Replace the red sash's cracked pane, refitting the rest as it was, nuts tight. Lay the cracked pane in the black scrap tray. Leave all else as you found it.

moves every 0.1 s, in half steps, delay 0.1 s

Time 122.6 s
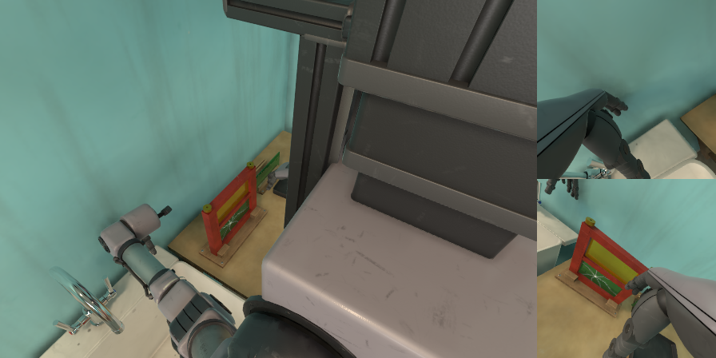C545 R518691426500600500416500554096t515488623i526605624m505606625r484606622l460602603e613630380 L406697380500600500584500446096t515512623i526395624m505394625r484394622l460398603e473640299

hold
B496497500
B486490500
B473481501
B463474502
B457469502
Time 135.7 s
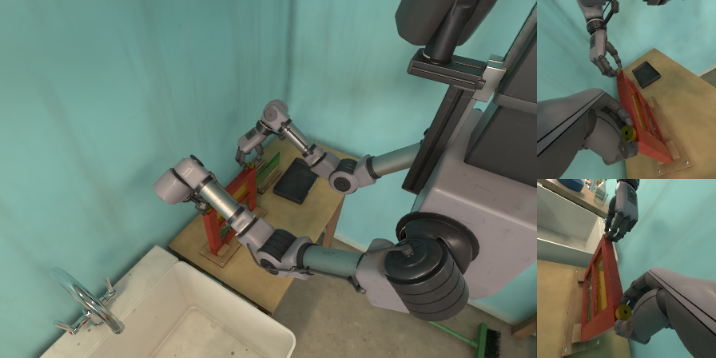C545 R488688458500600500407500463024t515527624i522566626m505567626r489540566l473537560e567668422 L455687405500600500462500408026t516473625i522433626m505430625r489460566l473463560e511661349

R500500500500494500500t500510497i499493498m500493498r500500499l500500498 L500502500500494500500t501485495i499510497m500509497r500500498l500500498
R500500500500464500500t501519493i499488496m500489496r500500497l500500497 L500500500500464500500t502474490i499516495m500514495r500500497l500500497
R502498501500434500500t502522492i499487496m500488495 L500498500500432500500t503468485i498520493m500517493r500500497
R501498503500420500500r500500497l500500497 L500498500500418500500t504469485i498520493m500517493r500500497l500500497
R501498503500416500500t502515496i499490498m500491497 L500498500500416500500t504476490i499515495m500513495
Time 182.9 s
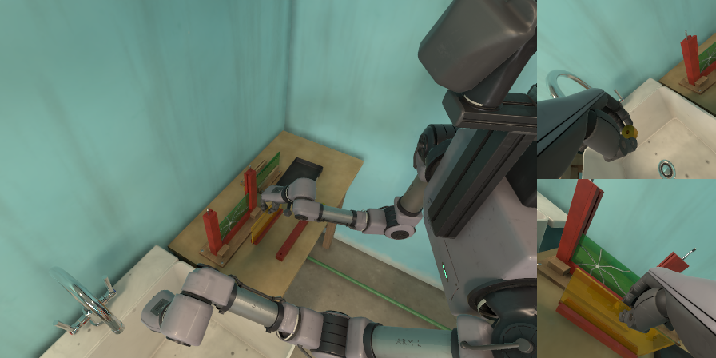C545 R505728434488599508416486553000t514542624i521554626m505554625r488542556l472540551e609694396 L449683318500600500580500439019t515468624i522433625m505434625r488457556l472460551e538670303

hold
R500496500500500500500
hold
hold
hold
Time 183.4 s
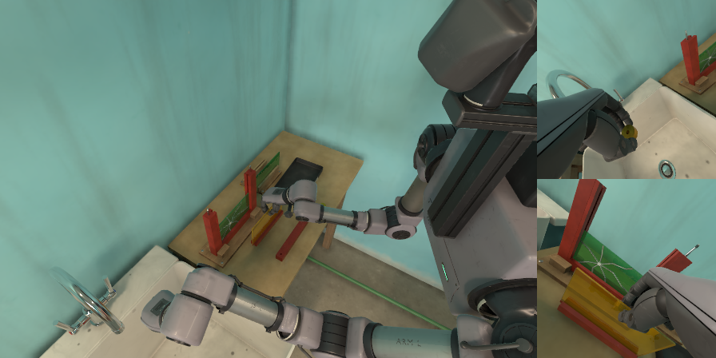C545 R505728434488599508416486552000t515542624i521554625m505554625r488543556l472540551e610694396 L449683318500600500580500439019t515468624i522433625m505434625r488457556l472460551e538670303

R500506500
R501514498499498502500 Lt502476491
R501518498499496502500
R501518498
R501514498
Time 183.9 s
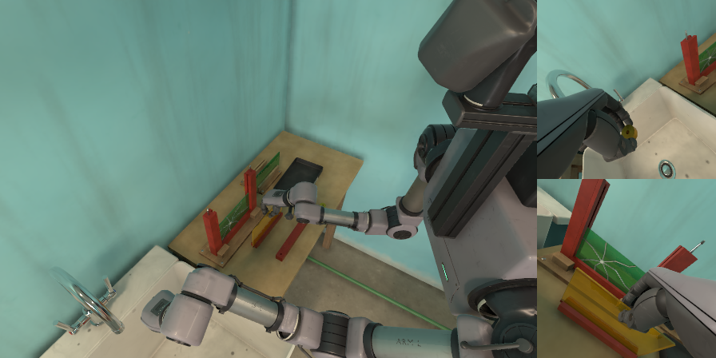C545 R506732433488599507415486551000t515542624i521554625m505554625r488543556l472540551e611694396 L449683318500600500580500439019t515468624i522434625m505434625r488457556l472460551e538670303

R500510500
R500506500
R499502502t505529486i499482492m500485492
Rt502510497i499494498m500495498
Rt500499500i500501500m500501500
hold
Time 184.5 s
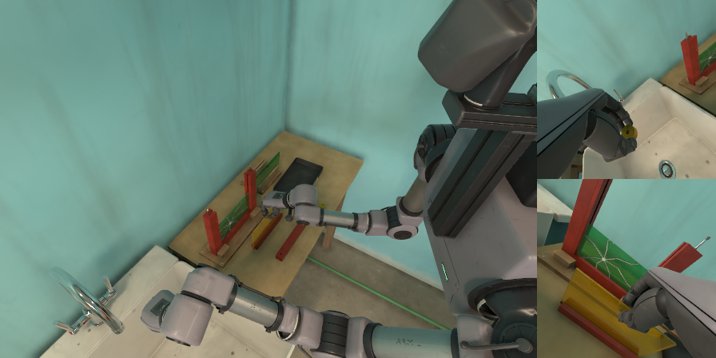C545 R506734433487599507415485551000t515540624i521555626m505554625r488543556l472540551e611694396 L449683318500600500580500439019t515468624i522434625m505434625r488457556l472460551e538670303

Ri500501500m500501500
Rt500500499
Rt500498500i500502500m500503500
Rt500493500i501507499m500507499r500499503l500499502
Rt500489500i501509499m500510500r500498506l500499504
Rt500492500i501507500m500506500r500497507l500499504
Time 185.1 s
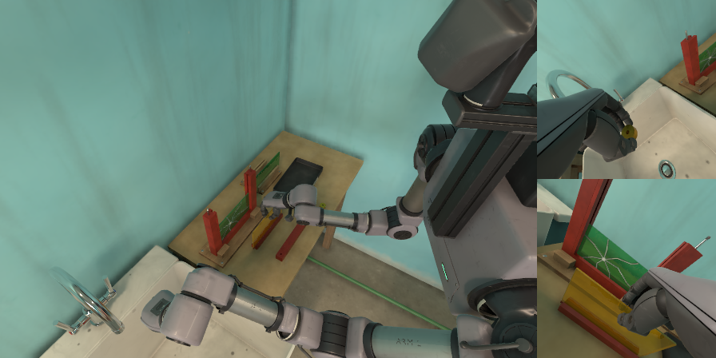C545 R506734433487599507415486551010t515535624i522560625m505560625r488542558l472540552e611694396 L449683318500600500580500439019t515468624i522434625m505434625r488457556l472460551e538670303

Rt500496500i500503500r500499505l500499505
Rr500500504l500499504
Rr500500503l500499503
Rl500499502
hold
